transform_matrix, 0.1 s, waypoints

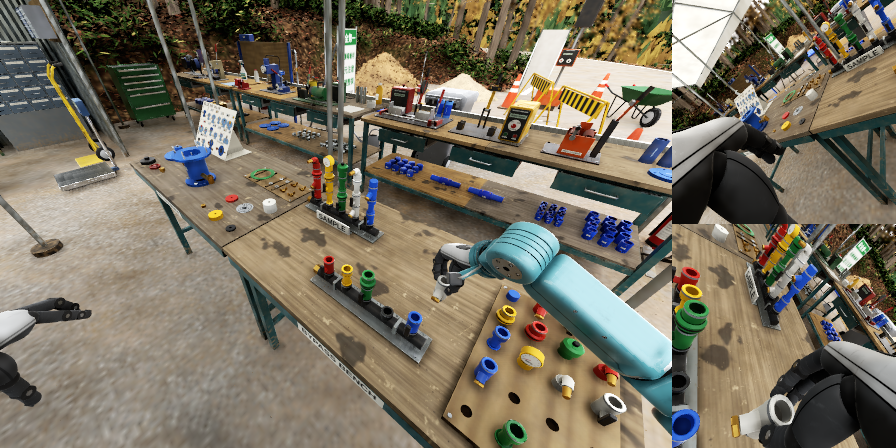R 456 -305 173, -1 0 -100, 100 -9 -1, 25, tips 15 28 124, 24 68 125, 6 68 125. L 373 389 229, 26 -2 -97, -96 10 -26, 96, tips 15 12 123, 21 -106 124, 4 -106 125. Base. Head -8 38. Camera 134 -12 620, 78 -11 -61, -14 -99 0
right matrix: 0.087 0.996 -0.007 0.456 0.996 -0.087 -0.002 -0.305 -0.003 -0.006 -1.000 0.173; gripper: 0.025; thumb: 0.015 0.028 0.124; index: 0.024 0.068 0.125; middle: 0.006 0.068 0.125
left matrix: -0.102 -0.961 0.257 0.373 -0.995 0.100 -0.022 0.389 -0.004 -0.258 -0.966 0.229; gripper: 0.096; thumb: 0.015 0.012 0.123; index: 0.021 -0.106 0.124; middle: 0.004 -0.106 0.125
base: 0.000 0.000 0.000
head: -0.139 0.661

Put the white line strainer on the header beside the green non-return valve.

right matrix: 0.075 0.997 0.000 0.473 0.997 -0.075 0.002 -0.230 0.002 -0.001 -1.000 0.155; gripper: 0.010; thumb: 0.016 0.041 0.121; index: 0.023 0.061 0.124; middle: 0.006 0.062 0.123
left matrix: -0.102 -0.961 0.257 0.372 -0.995 0.100 -0.023 0.389 -0.003 -0.258 -0.966 0.230
base: 0.000 -0.001 0.001
head: -0.126 0.660
